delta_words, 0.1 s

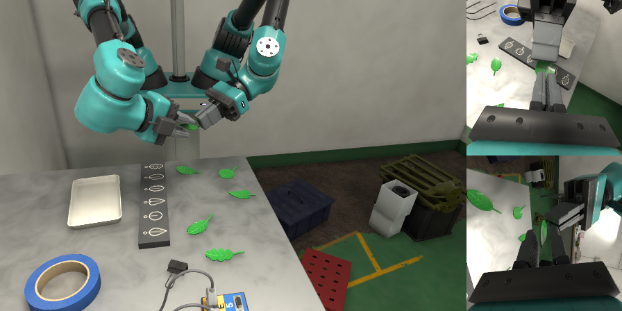R -93 338 697, 70 45 56, 38 -89 24, 22. L -53 339 734, -71 46 -54, -61 0 79, 3. Camera 504, 3 51 86, 100 -5 0

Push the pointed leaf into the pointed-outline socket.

R right 9 down 6 away 8 tipaway 0 L right 0 close 2
